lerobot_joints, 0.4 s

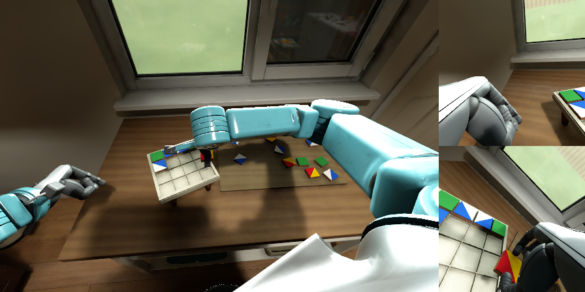R joints 74 38 -75 124 38 -108 97, 469 -164 924, -3 0 -100, 91 -40 -3, 20, tips 17 22 107, 17 70 107, 6 44 63. L joints 81 57 -89 126 30 -53 108, 503 127 938, 13 -54 -83, -98 -18 -4, 0, tips 21 -44 80, 18 -47 124, 6 -43 74. Torso joints 282. Base. Head -28 47. Camera 148 -37 1337, 60 -32 -73, -47 -88 0
{"right_j1.pos": 73.7, "right_j2.pos": 38.2, "right_j3.pos": -74.9, "right_j4.pos": 124.0, "right_j5.pos": 37.7, "right_j6.pos": -107.6, "right_j7.pos": 96.7, "right_grip.pos": 21, "right_thumb_x.pos": 16.6, "right_thumb_y.pos": 21.7, "right_thumb_z.pos": 107.2, "right_index_x.pos": 17.3, "right_index_y.pos": 69.8, "right_index_z.pos": 107.4, "right_middle_x.pos": 6.3, "right_middle_y.pos": 44.4, "right_middle_z.pos": 63.1, "left_j1.pos": 80.6, "left_j2.pos": 56.6, "left_j3.pos": -89.4, "left_j4.pos": 126.1, "left_j5.pos": 30.4, "left_j6.pos": -53.1, "left_j7.pos": 108.3, "left_grip.pos": 0, "left_thumb_x.pos": 20.9, "left_thumb_y.pos": -44.1, "left_thumb_z.pos": 80.4, "left_index_x.pos": 17.8, "left_index_y.pos": -47.0, "left_index_z.pos": 124.3, "left_middle_x.pos": 6.2, "left_middle_y.pos": -43.3, "left_middle_z.pos": 74.2, "t1.pos": 282.5, "forward.pos": 0.0, "left.pos": 0.0, "turn_left.pos": 0.0, "pan.pos": -27.9, "tilt.pos": 47.1}

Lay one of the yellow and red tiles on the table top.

{"right_j1.pos": 76.8, "right_j2.pos": 26.8, "right_j3.pos": -77.9, "right_j4.pos": 109.0, "right_j5.pos": 36.9, "right_j6.pos": -92.9, "right_j7.pos": 80.3, "right_grip.pos": 6, "right_thumb_x.pos": 16.7, "right_thumb_y.pos": 26.7, "right_thumb_z.pos": 105.4, "right_index_x.pos": 17.9, "right_index_y.pos": 64.3, "right_index_z.pos": 105.7, "right_middle_x.pos": 6.3, "right_middle_y.pos": 44.5, "right_middle_z.pos": 62.8, "left_j1.pos": 80.5, "left_j2.pos": 56.6, "left_j3.pos": -89.4, "left_j4.pos": 126.1, "left_j5.pos": 30.2, "left_j6.pos": -53.0, "left_j7.pos": 108.4, "left_grip.pos": 0, "left_thumb_x.pos": 21.5, "left_thumb_y.pos": -44.7, "left_thumb_z.pos": 80.7, "left_index_x.pos": 17.6, "left_index_y.pos": -47.4, "left_index_z.pos": 124.6, "left_middle_x.pos": 6.2, "left_middle_y.pos": -43.3, "left_middle_z.pos": 74.2, "t1.pos": 283.1, "forward.pos": -0.2, "left.pos": -0.2, "turn_left.pos": 0.0, "pan.pos": -28.1, "tilt.pos": 47.1}
